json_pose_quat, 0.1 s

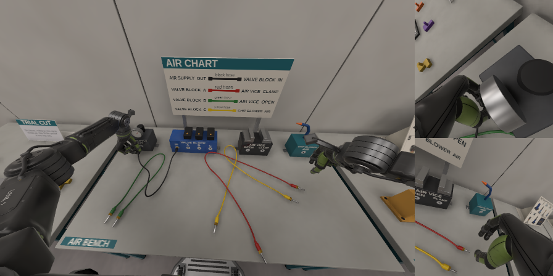R 409 -371 202, 1 0 -100, 87 -50 1, 28, tips 15 25 124, 24 68 126, 6 68 125, -10 40 66, -22 39 60. L 572 413 50, -1 -43 -90, 0 -90 43, 9, tips 15 -32 124, 24 -57 126, 7 -56 125, -10 -40 62, -21 -40 55. Base. Camera 104 4 629, 71 4 -70, 5 -100 0
{"right": {"position": [0.409, -0.371, 0.202], "rotation": [0.003, 0.866, 0.500, 0.006], "gripper": 0.028, "thumb": [0.015, 0.025, 0.124], "index": [0.024, 0.068, 0.126], "middle": [0.006, 0.068, 0.125], "ring": [-0.010, 0.040, 0.066], "little": [-0.022, 0.039, 0.060]}, "left": {"position": [0.572, 0.413, 0.050], "rotation": [0.221, 0.975, 0.000, -0.003], "gripper": 0.009, "thumb": [0.015, -0.032, 0.124], "index": [0.024, -0.057, 0.126], "middle": [0.007, -0.056, 0.125], "ring": [-0.010, -0.040, 0.062], "little": [-0.021, -0.040, 0.055]}, "base": [0.000, 0.000, 0.000]}

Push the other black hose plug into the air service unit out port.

{"right": {"ring": [-0.010, 0.040, 0.065]}, "left": {"position": [0.572, 0.412, 0.049], "gripper": 0.030, "thumb": [0.015, -0.022, 0.124], "index": [0.024, -0.070, 0.126], "middle": [0.007, -0.066, 0.125], "ring": [-0.010, -0.040, 0.064], "little": [-0.021, -0.040, 0.057]}}
